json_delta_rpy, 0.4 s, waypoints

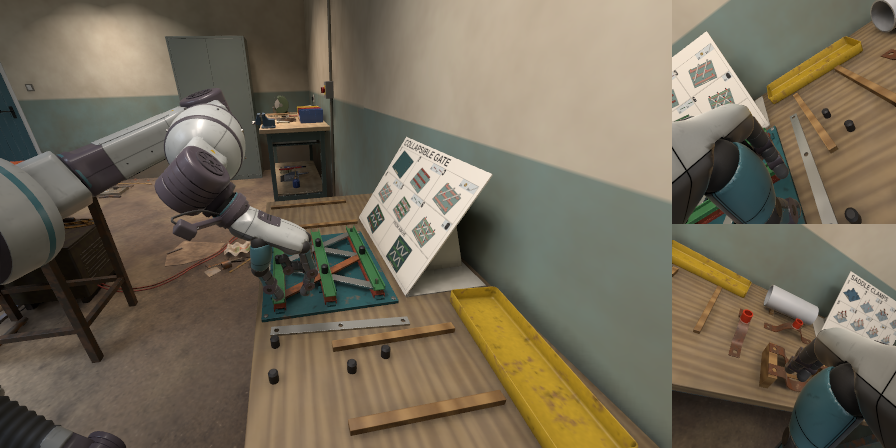R 629 -172 172, 0 0 -100, 100 0 0, 119, tips 21 -14 152, 30 130 154, 6 130 155. L 660 234 73, 7 2 -100, -94 -33 -7, 15, tips 22 -33 153, 23 -82 155, 9 -55 86. Camera 826 -196 424, -16 89 -43, 99 17 -2

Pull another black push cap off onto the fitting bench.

{"right": {"position": {"x": 0.1, "y": 0.6, "z": -0.3}, "rotation": {"roll": -0.1, "pitch": 0.1, "yaw": 0.0}}, "left": {"position": {"x": 34.3, "y": 132.5, "z": -4.1}, "rotation": {"roll": 0.0, "pitch": 0.0, "yaw": 0.1}, "grip": 0.11, "thumb": {"thumb_x": 0.4, "thumb_y": -0.5, "thumb_z": 0.0}, "index": {"index_x": 0.0, "index_y": 0.4, "index_z": 0.0}, "middle": {"middle_x": 0.0, "middle_y": 0.3, "middle_z": 6.3}}}
